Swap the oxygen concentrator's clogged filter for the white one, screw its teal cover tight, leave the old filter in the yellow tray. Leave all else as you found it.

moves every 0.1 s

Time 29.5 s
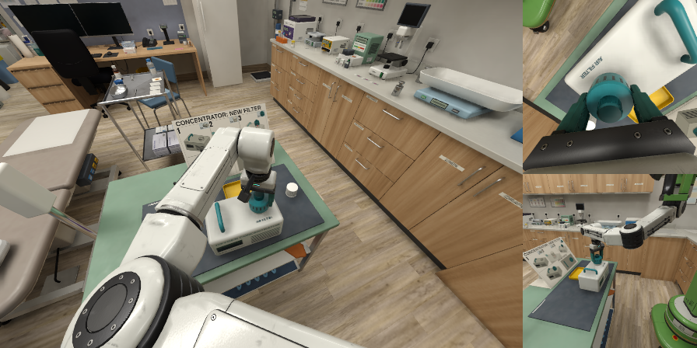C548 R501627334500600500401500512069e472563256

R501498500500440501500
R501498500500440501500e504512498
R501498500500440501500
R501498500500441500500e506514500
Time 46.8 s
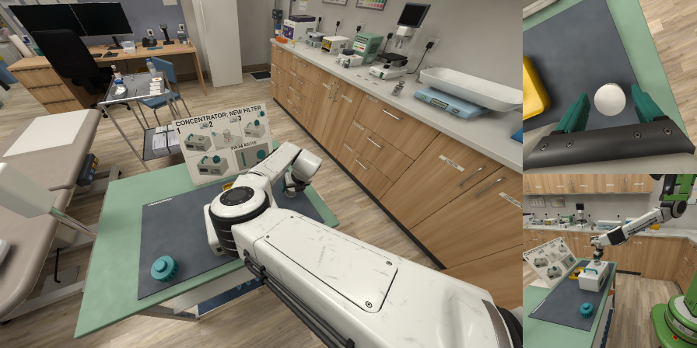C548 R537658370495595532599500514072e494572289

R500500500
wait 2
R500499500500500500460
R500499500500500500460
R500500500500500500460
hold
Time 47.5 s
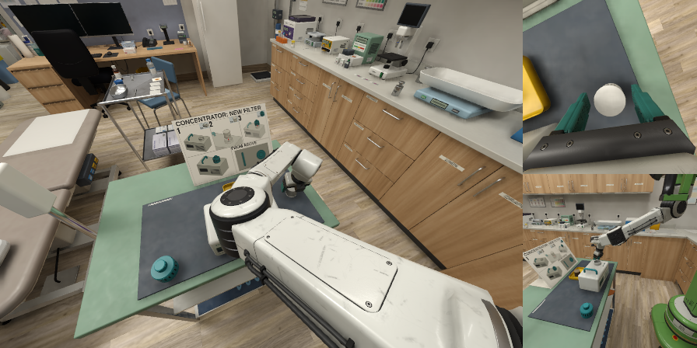C548 R537658370495595532599500514072e494572289

hold
R500499500501500500460
R500499500500500500460
R500500499500500500460
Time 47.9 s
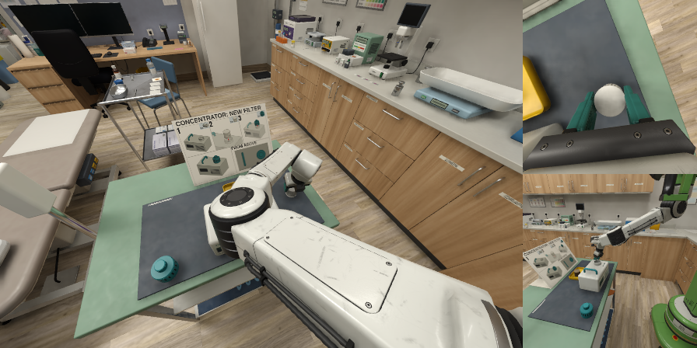C548 R537658370495594533599500514048e494572289

R500500500500500500490
R500500500500500500490
R500494500500500500490
R500483499
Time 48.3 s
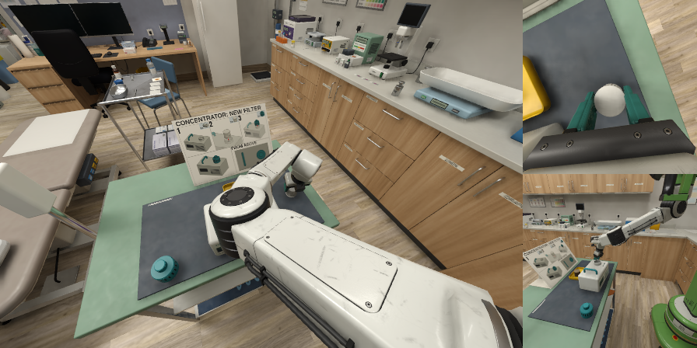C548 R537657370495594533599500514047e494572289

R497467497500498500500
R493453493500496500500e483473496
R486447487500493500500
R478448478499491500500
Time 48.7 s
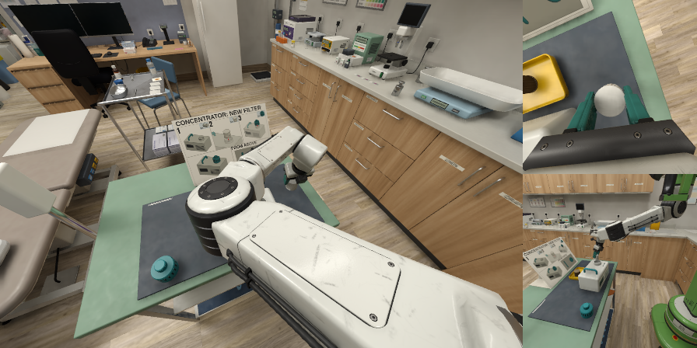C548 R534639367493594533598500520047e487562286

R470455471499489500500
R465461465499489500500
R461468461499489500500
R459473459500489500500e476480456
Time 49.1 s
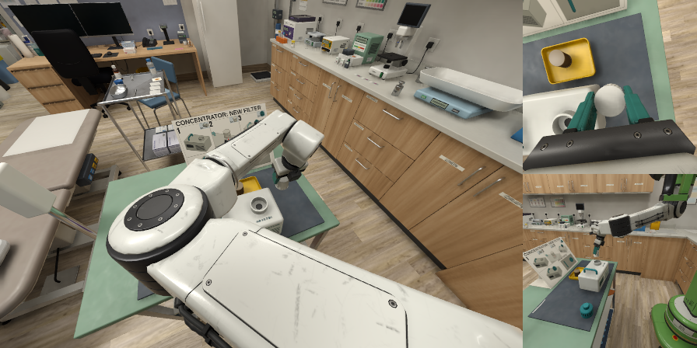C548 R519623354489594531594500535047e475552272

R458480459500489500500
R459487459500490500500
R466497466500493500500
R479509478
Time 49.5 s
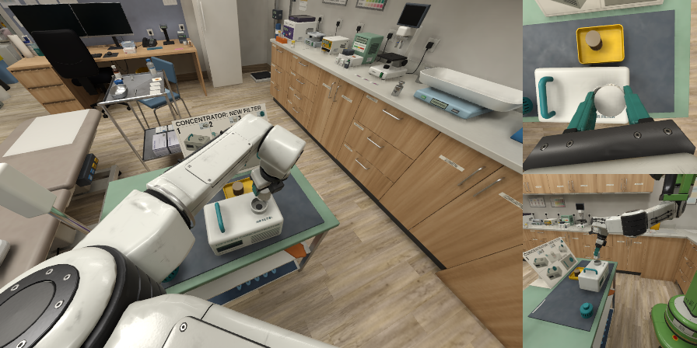C548 R503617338484594530588500547047e467548252

R491513490499499500500
R497508496
hold
hold
